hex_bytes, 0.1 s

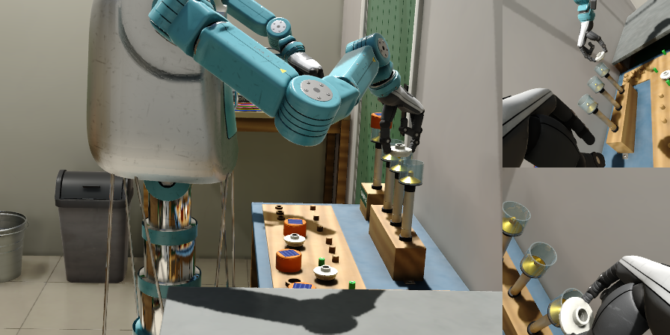R 322 359 1551, -1 100 0, 93 1 36, 29, tips 15 16 124, 16 75 125, 6 45 62. L 167 340 1949, 17 97 -19, -62 26 74, 6, tips 15 -32 124, 16 -62 126, 6 -43 74. Base. Camera 1404, 1 26 97, 100 -3 0

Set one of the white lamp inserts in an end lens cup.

7FA8758177FA80A7D3DAA800800800800800800800800800800800800800800800F09800800800800800800800800800800800800
